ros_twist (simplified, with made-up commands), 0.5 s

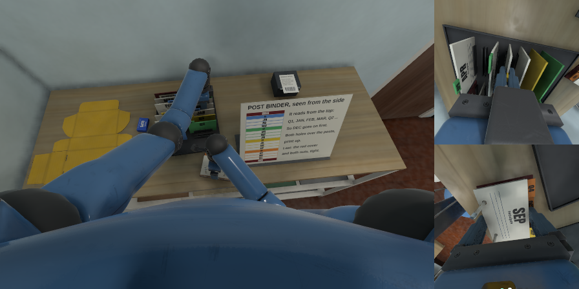R 351 2 34, -1 0 -100, 99 -16 -1, 89. L 634 63 88, 0 0 -100, -99 -15 0, 7. Base. Head 0 66. Camera 90 0 855, 41 0 -91, 0 -100 0

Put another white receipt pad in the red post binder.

right_twist: {linear: {x: 0.000, y: 0.001, z: 0.014}, angular: {x: 0.01, y: 0.00, z: 0.01}}
right_gripper: {position: 0.094}
left_twist: {linear: {x: -0.001, y: 0.000, z: 0.016}, angular: {x: 0.00, y: 0.00, z: 0.00}}
left_gripper: {position: 0.000}
cmd_vel: {linear: {x: 0.000, y: 0.000}, angular: {z: 0.000}}
head: {pan: 0.00, tilt: 0.00}
